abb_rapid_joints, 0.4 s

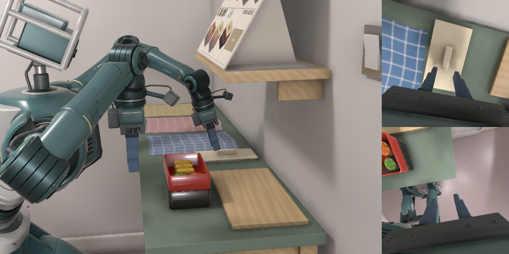R joints 168 81 -123 131 -50 115 56, 235 -322 965, 0 0 -100, 0 -100 0, 40. L joints 127 33 -127 100 -73 64 54, 512 164 846, 25 -1 -97, -5 -100 0, 39. Torso joints 198. Base. Camera 193 -1305 1281, 16 96 -24, 99 -17 -2
T_ROB_R: MoveAbsJ [168.3,81.5,-123.1,131.4,-50.5,115.5,55.7], vmax, fine, tool0;
T_ROB_R: g_MoveTo 40.0;
T_ROB_L: MoveAbsJ [127.5,33.3,-126.7,100.4,-73.4,63.8,54.5], vmax, fine, tool0;
T_ROB_L: g_MoveTo 39.5;
Set_torso [198.5];
Set_base [0.0,0.0,0.0];

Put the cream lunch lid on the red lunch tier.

T_ROB_L: MoveAbsJ [123.9,31.2,-126.5,94.6,-74.1,62.8,51.2], vmax, fine, tool0;
T_ROB_L: g_MoveTo 33.7;
Set_base [-0.2,0.0,0.0];
